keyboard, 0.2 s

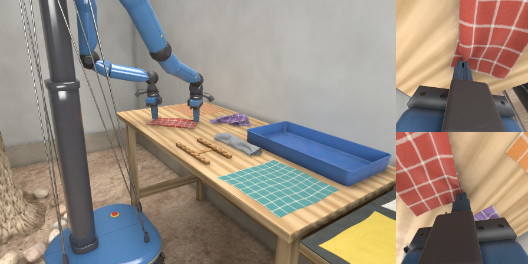R -2 456 1551, 2 99 10, 27 -11 96, 1. L -238 455 1593, 4 99 11, -27 11 -96, 2. Base. Camera 478, 0 32 95, 100 -1 0

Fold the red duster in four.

R> x1 L> z3
